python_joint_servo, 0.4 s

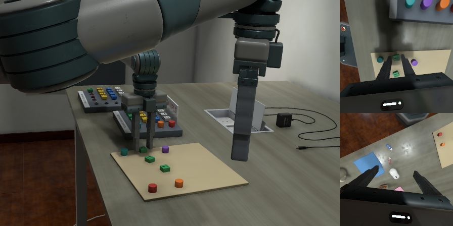R joints 104 44 -87 80 -82 104 -126, 673 -342 283, 0 0 -100, 29 96 0, 128. L joints 76 47 -85 118 78 -89 5, 525 229 29, 0 0 -100, 90 43 0, 34. Torso joints 611. Base. Camera 491 -1001 534, 9 95 -31, 100 -7 5
right.servo_j([1.819, 0.769, -1.525, 1.401, -1.429, 1.811, -2.199])
right.gripper.move(0.128)
left.servo_j([1.322, 0.829, -1.491, 2.053, 1.368, -1.555, 0.091])
left.gripper.move(0.034)
torso.move(0.611)
base.move(0.000, 0.000, 0.000)

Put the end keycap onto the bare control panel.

left.servo_j([1.310, 0.825, -1.495, 2.044, 1.359, -1.547, 0.084])
left.gripper.move(0.000)
